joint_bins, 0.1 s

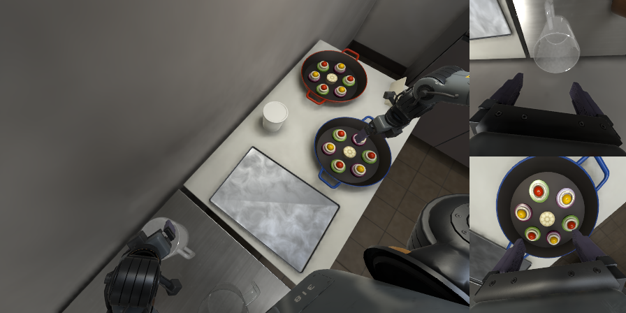R joints 58 103 -99 94 -49 4 -73, 206 -660 1181, 0 0 -100, -41 -91 0, 94. L joints -19 -9 -7 144 -49 -105 46, 335 144 1291, 42 0 -91, 0 100 0, 94. Torso joints 786. Base. Head -35 69. Camera 206 -32 1894, 30 -21 -93, -57 -82 0

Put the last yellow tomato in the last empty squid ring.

done
